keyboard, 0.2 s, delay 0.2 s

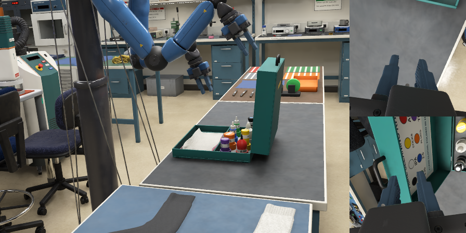R 267 187 1488, 51 84 -18, -80 54 27, 28. L 123 401 1812, 32 94 -11, -89 34 31, 28. Base. Camera 586, -2 28 96, 100 6 0

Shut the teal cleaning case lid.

R> d26 f1 s4 i1 j1 L> d3 w8
